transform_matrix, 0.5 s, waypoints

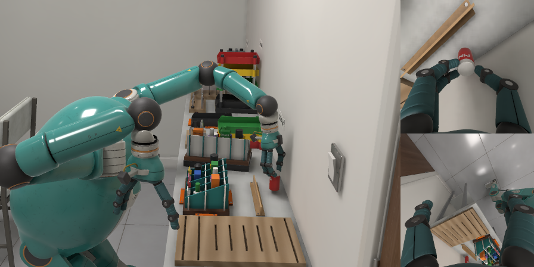R 226 -486 215, 0 0 -100, -87 49 0, 126, tips 0 -75 145, 12 74 146, -12 74 146. L 614 119 68, 19 -3 -98, 65 75 10, 26, tips 0 22 145, 12 -22 147, -12 -22 147. Base. Camera 333 -1477 754, 1 94 -33, 100 0 2
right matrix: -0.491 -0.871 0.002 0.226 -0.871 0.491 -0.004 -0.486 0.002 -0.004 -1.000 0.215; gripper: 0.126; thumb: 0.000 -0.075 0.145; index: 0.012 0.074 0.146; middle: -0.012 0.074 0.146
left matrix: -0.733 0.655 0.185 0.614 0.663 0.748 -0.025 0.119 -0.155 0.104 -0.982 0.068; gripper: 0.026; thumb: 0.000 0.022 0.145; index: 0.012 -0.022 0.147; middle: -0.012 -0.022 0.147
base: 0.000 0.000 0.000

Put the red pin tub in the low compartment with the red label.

right matrix: -0.491 -0.871 0.003 0.226 -0.871 0.491 -0.004 -0.486 0.002 -0.004 -1.000 0.215
left matrix: -0.762 0.620 0.185 0.603 0.629 0.778 -0.015 0.115 -0.154 0.105 -0.983 0.171; gripper: 0.011; thumb: 0.000 0.011 0.142; index: 0.012 -0.012 0.144; middle: -0.012 -0.015 0.145
